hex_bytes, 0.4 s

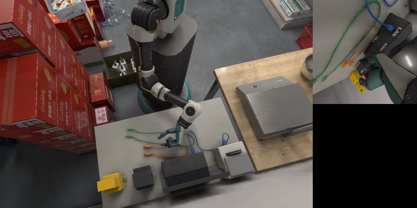R 4 887 151, -93 25 -27, 37 59 -72, 13, tips 15 27 124, 15 67 126, 6 44 74, -10 40 66, -22 39 59. Base. Camera 1844, -2 93 37, 100 3 0

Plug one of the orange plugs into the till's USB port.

7CD8248698259A4AFFDCF800800800800800800800800800800800800800800800800800800
